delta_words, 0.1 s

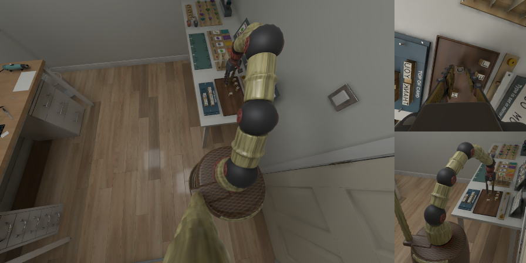R 243 805 741, 0 100 1, 90 0 44, 31. Base. Camera 869, 0 93 37, 100 0 0

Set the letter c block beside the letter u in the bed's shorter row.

R right 1 down 2 away 1 tipaway 0 B500500500
